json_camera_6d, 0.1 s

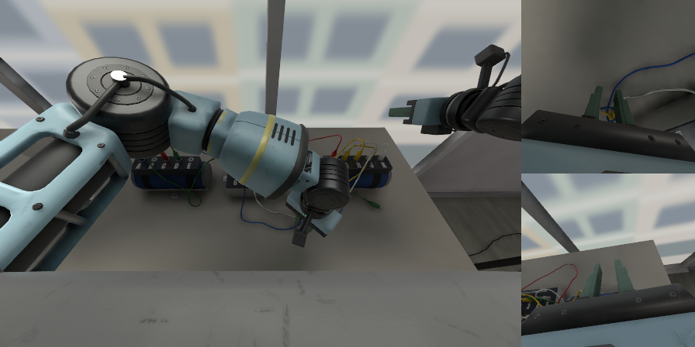R 350 -154 433, -7 -31 95, 100 -7 5, 25. L 115 139 471, 0 58 81, -71 -57 41, 22. Base. Head 0 54. Camera 1303, 0 -59 -81
{"right": {"position": [0.350, -0.154, 0.433], "rotation": [-0.052, -0.947, -0.317, 0.996, -0.070, 0.046], "gripper": 0.025}, "left": {"position": [0.115, 0.139, 0.471], "rotation": [-0.703, 0.576, -0.416, -0.711, -0.571, 0.411], "gripper": 0.022}, "base": [0.000, 0.000, 0.000], "head": [-0.001, 0.944]}

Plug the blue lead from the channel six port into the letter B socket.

{"right": {"position": [0.350, -0.154, 0.432], "rotation": [-0.052, -0.947, -0.318, 0.996, -0.070, 0.046], "gripper": 0.025}, "left": {"position": [0.116, 0.148, 0.484], "rotation": [-0.705, 0.576, -0.413, -0.709, -0.573, 0.412], "gripper": 0.022}, "base": [0.000, 0.000, 0.000], "head": [-0.001, 0.944]}
